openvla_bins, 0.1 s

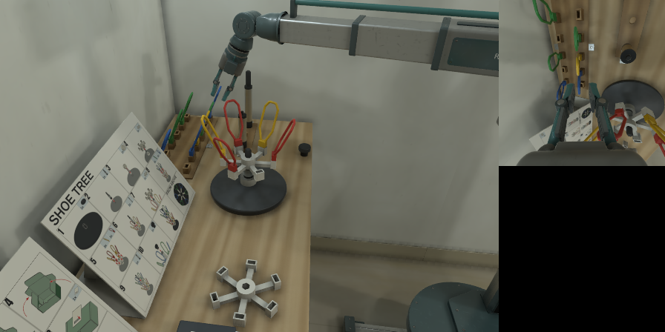R -91 -226 1201, -39 72 58, 91 39 13, 24. Base. Camera 749, -1 -81 -59

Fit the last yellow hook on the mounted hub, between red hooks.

124 133 133 128 128 128 64 128 128 128
